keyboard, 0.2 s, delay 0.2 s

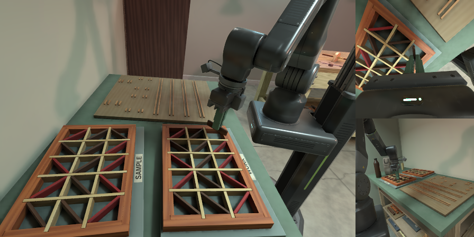R 144 302 466, -6 100 5, 66 0 75, 5. Camera 368, 4 53 85, 100 -8 0

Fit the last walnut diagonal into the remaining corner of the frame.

> a2 f9 x5
